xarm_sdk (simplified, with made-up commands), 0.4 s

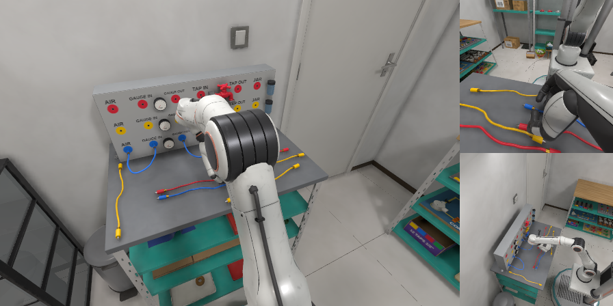R 529 -149 26, 3 -51 -86, -99 9 -9, 11, tips 24 43 154, 25 90 157, 9 62 105, -14 57 94, -30 55 85. Base. Head -23 38. Camera 21 122 586, 72 -31 -62, -40 -92 0
arm.set_servo_cartesian([529.1, -149.0, 26.4, -174.1, -30.5, -98.4])
arm.set_gripper_position(70)
arm.move_thumb(23.9, 43.3, 154.4)
arm.move_index(24.6, 89.9, 156.6)
arm.move_middle(9.0, 61.7, 105.0)
arm.move_ring(-13.9, 57.3, 94.1)
arm.move_little(-30.0, 55.1, 84.9)
base.move(0.0, 0.0, 0.0)
head.move(-23.5, 38.5)

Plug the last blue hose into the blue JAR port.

arm.set_servo_cartesian([522.3, -168.2, 6.4, -176.0, -30.6, -98.4])
arm.move_thumb(23.7, 43.7, 154.4)
arm.move_index(24.5, 89.5, 156.4)
arm.move_middle(8.8, 62.2, 104.8)
arm.move_ring(-13.9, 57.4, 94.1)
arm.move_little(-29.7, 55.1, 85.1)
base.move(0.1, 0.0, 0.0)
